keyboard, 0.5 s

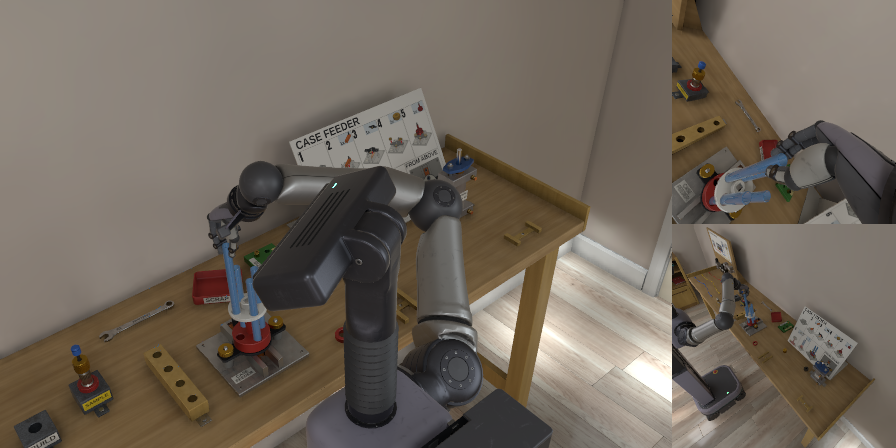R -219 789 988, -2 100 -2, -73 0 69, 9, tips 13 28 105, 20 50 106, 6 49 106, -9 35 49. Base. Camera 1079, -2 60 80, 100 3 0

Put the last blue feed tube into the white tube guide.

> a1 f5 s1 x9
